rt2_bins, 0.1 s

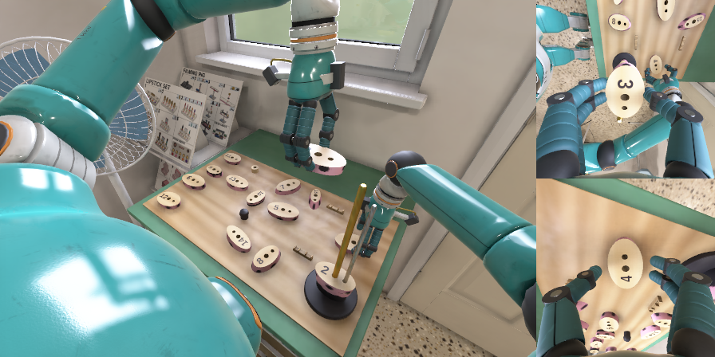R 563 -11 48, -6 13 -99, -89 -46 0, 67, tips 0 -43 146, 12 41 147, -12 42 147. L 406 63 353, 0 -15 -99, 99 10 -1, 47, tips 0 32 145, 12 -32 146, -12 -33 147. Base. Camera 118 -119 564, 55 55 -63, 71 -71 -1

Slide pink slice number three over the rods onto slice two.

0 128 128 128 128 128 128 119 128 128 128 128 128 128 128 128 128 128 110 129 129 128 131 189 128 128 128 128 128 128 128 128 128 128 128 128
